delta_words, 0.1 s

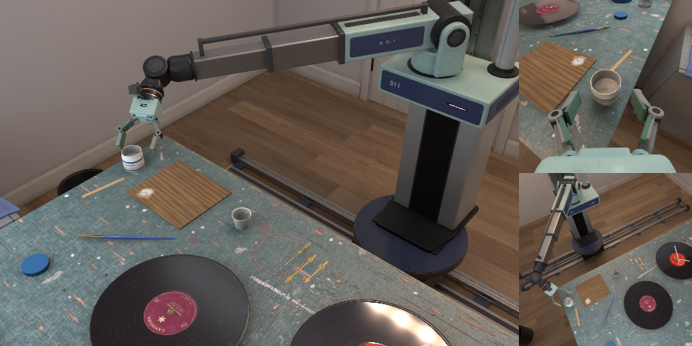R -349 836 1172, -19 50 -85, -98 0 22, 82. Camera 879, -2 62 78, 100 3 0

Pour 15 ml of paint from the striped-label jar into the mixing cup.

R left 7 down 19 near 28 tipaway 0
